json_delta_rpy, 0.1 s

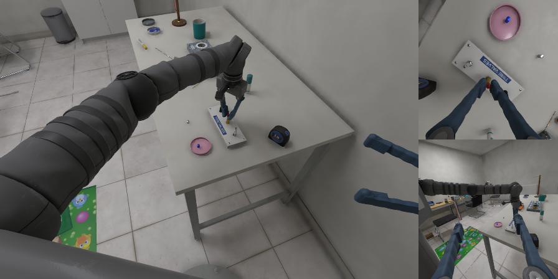R 355 -243 297, 33 94 -9, 94 -33 1, 124. L 675 56 66, -1 0 -100, 44 90 0, 9. Camera 94 15 640, 61 12 -79, 20 -98 0

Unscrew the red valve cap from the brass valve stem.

{"left": {"position": {"x": 0.9, "y": 0.1, "z": 0.0}, "rotation": {"roll": -0.1, "pitch": -0.1, "yaw": 11.9}, "grip": 0.00}}
